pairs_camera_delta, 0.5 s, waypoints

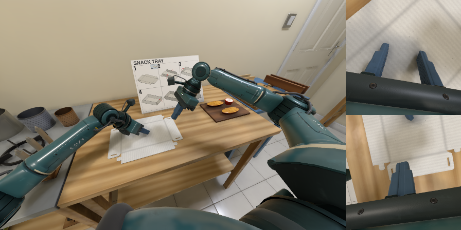R 7 5 504, -45 77 45, -32 -61 72, 0. L -148 70 563, 35 35 87, 81 36 -47, 49. Base. Camera 421, 0 -79 -62

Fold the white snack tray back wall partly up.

R: position x=+0 y=+0 z=+1 rotation rx=-0.1 ry=+0.0 rz=+0.0 | L: position x=+12 y=+25 z=-25 rotation rx=-0.7 ry=-0.1 rz=+0.1 grip=+1 | base forward=+0 left=+0 turn_left=+0.0
